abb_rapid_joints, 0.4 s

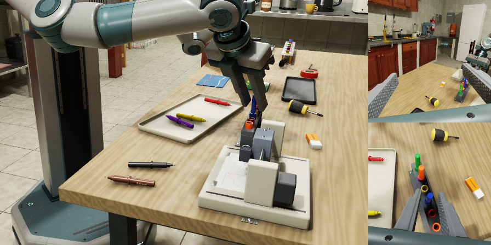R joints 70 -3 -51 48 -103 86 -61, 725 148 82, -11 55 -83, 98 21 0, 32. L joints -18 40 60 132 -84 59 -10, 454 497 297, 93 -37 -7, -35 -92 19, 128. Torso joints 657. Camera 1251 -439 348, -74 55 -38, 59 81 3
T_ROB_R: MoveAbsJ [69.8,-3.4,-50.8,48.0,-102.8,85.7,-60.6], vmax, fine, tool0;
T_ROB_R: g_MoveTo 32.4;
T_ROB_L: MoveAbsJ [-18.4,39.6,60.4,131.7,-84.1,59.0,-10.0], vmax, fine, tool0;
T_ROB_L: g_MoveTo 128.0;
Set_torso [657.4];

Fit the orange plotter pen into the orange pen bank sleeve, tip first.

T_ROB_R: MoveAbsJ [70.9,-3.3,-50.6,49.3,-102.3,86.8,-58.9], vmax, fine, tool0;
